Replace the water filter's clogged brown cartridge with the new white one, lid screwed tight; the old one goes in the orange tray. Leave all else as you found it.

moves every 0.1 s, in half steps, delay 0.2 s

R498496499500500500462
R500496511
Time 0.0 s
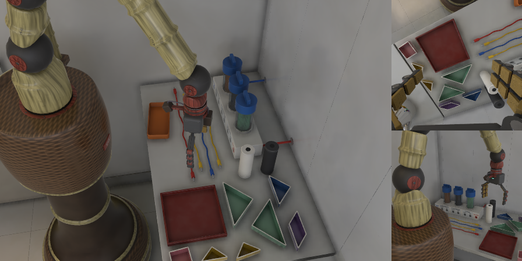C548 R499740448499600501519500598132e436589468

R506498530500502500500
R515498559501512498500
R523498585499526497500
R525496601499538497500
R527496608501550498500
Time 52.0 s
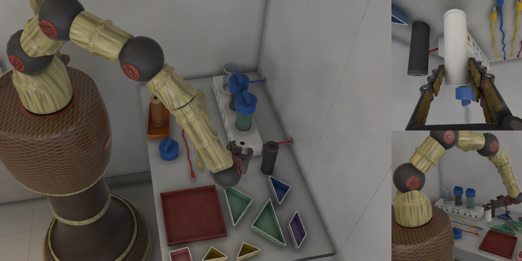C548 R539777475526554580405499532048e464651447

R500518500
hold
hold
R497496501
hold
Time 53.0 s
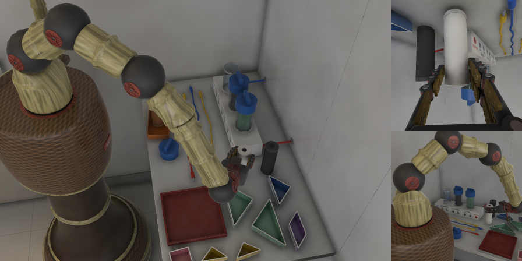C548 R541782473532547582407500536048e465662443

hold
hold
R497500501
R497504501
R497506501
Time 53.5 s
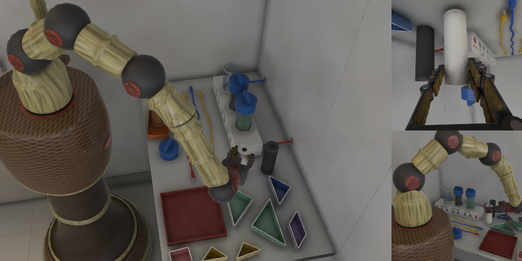C548 R541782473532547582407500536048e465662443

R498506499501500498500
R497506501
R497506501
R497496501
hold
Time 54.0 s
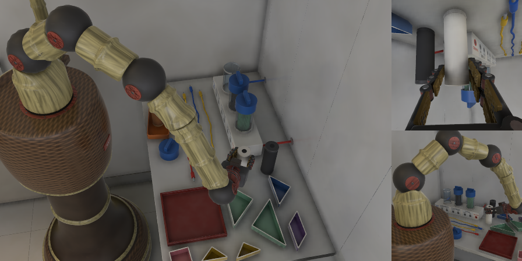C548 R541784473532547582407500536048e465664443

hold
hold
hold
hold
R497496501500500500525
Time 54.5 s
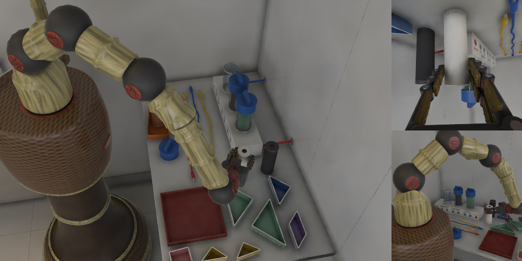C548 R541784473532547582407500536048e465664443

R497496501
hold
hold
hold
hold
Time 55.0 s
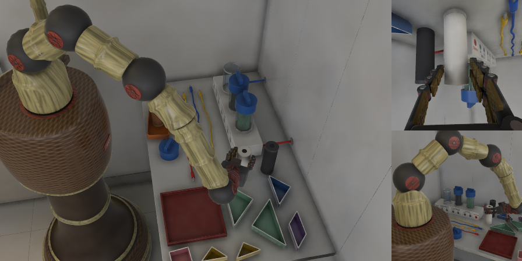C548 R541784473532547582407500536059e465664443

hold
hold
R496494499
R495488492
R491478484
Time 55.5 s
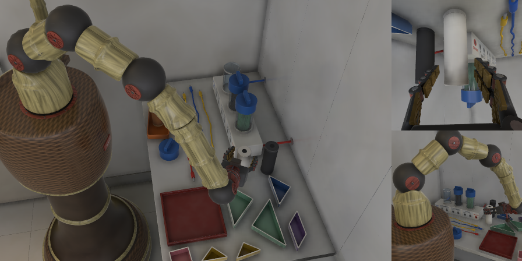C548 R541784473532547582407500536074e465664443

R487468476495498502500
R488460474488496504500
R495456485476492508500
R497456501461490514500
R503456514450486516500
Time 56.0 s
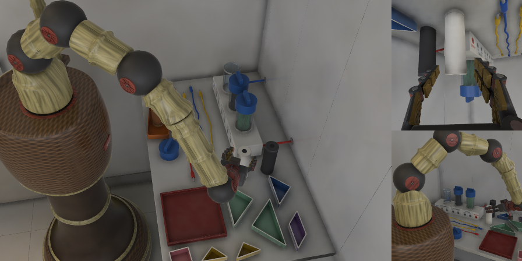C548 R539779469530550581406500535074e463657442

R505460521443482516500
R505468521441478515500
R507474517443476511500
R507486515444472508500
R507494515447468506500
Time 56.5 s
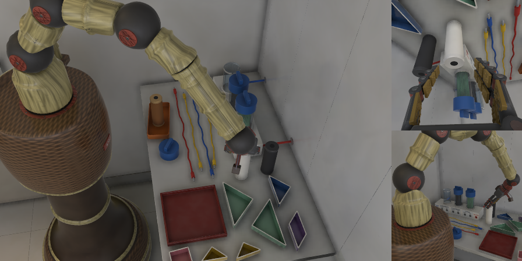C548 R539769472510585551402500520074e463634457

R505500515448466503500
R505500515451466499500
R504498512459472496500
R504496508470480495500
R499496502484490498500
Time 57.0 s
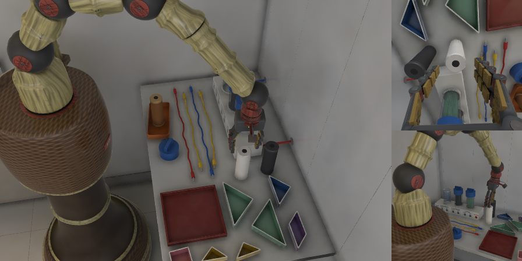C548 R541769475499599510400500491074e466626475

hold
hold
hold
R497510497
R495522496
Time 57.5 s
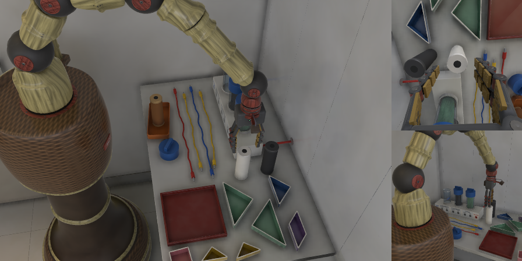C548 R542769476500600500401500485074e466626481

R495530496
R499528497
R499526497
R499520497
R496510499
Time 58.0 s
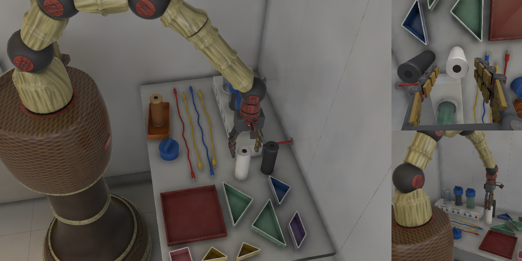C548 R542776475499600500401499485074e468630481

hold
hold
hold
hold
R497496497
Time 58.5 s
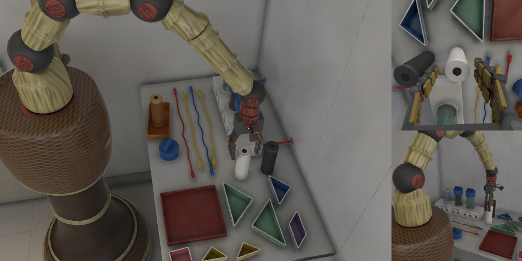C548 R542778475500600500401500485074e469632481

R498496495
hold
hold
hold
R496496499500500500464
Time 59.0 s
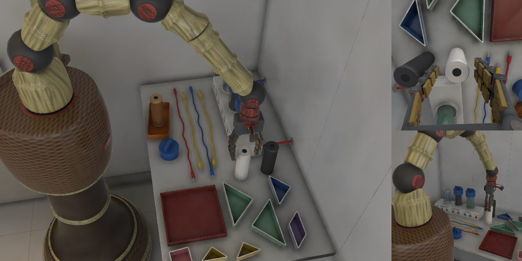C548 R542778475500600500401500485074e469632480

hold
hold
hold
hold
R498496499
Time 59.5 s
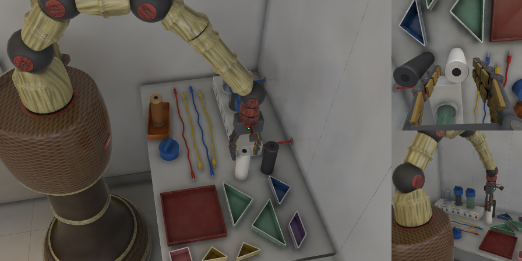C548 R541778475499600500401499485063e469632480

hold
hold
hold
hold
R498486499
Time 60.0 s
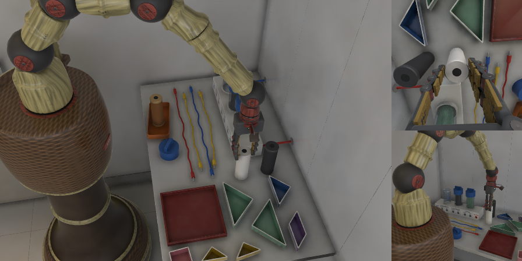C548 R541778475499600500401499485048e469632480

R496468499
R496438499
R496412499500498500500
R499392502500492500500
R497386508500484500500
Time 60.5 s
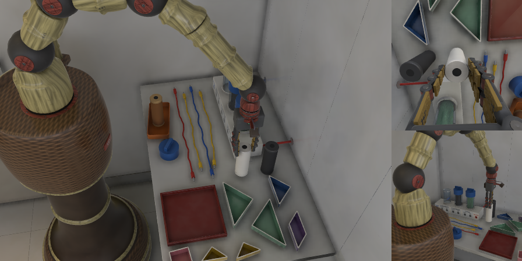C548 R541770475500600500401500485048e466627481

R496386516500476500500
R496388524499470502500
R496390535501468503500
R495396545501468503500
R494402557500466500500
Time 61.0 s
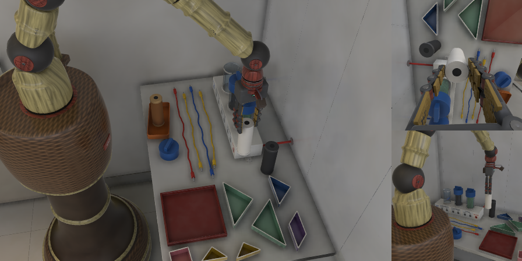C548 R541742479500600499406500466048e456610483

R492410569500466500500
R491420579500466500500
R490432588502468501500
R491446597502468501500
R491456601502468501500
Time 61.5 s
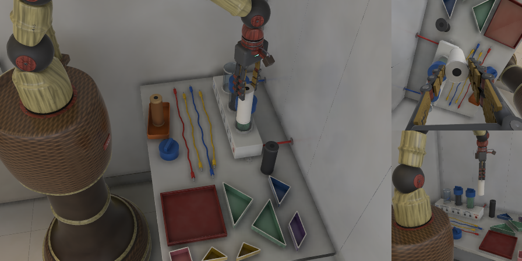C548 R540721495500600499418500442048e447599490

R490466605500466500500
R487476606500466500500
R489482609502468501500
R489484609502468501500
R489490609502468501500
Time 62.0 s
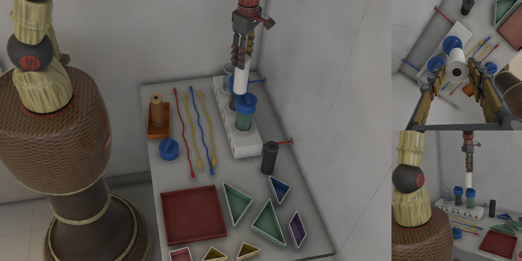C548 R538711524500600499441499419048e444596502

R489494609502468501500
R489498609503468499500
R489504609503468499500
R488518604503470499500
R490534598502474501500
